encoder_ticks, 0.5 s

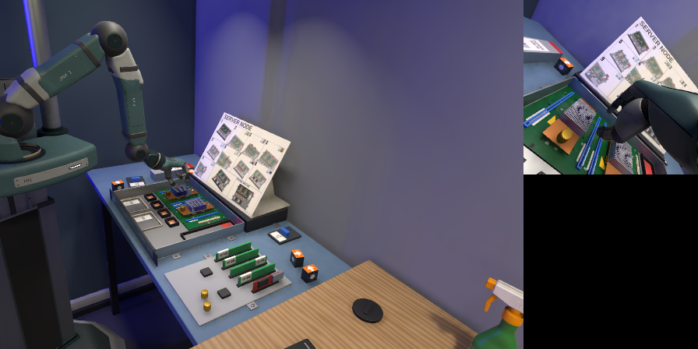R joints -70 47 129 -51 -2, 218 480 938, 12 28 -95, 30 90 31, 18, tips 15 24 124, 15 71 125, 6 43 74. Torso joints 766. Base. Camera 1090 -450 1548, -45 80 -40, 85 52 9
1249,2582,3519,1468,2030,18,15,24,124,15,71,125,6,43,74,766,0,0,2048

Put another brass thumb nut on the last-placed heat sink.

1400,2557,3556,1482,1943,0,16,33,122,16,61,123,6,44,73,766,0,0,2048
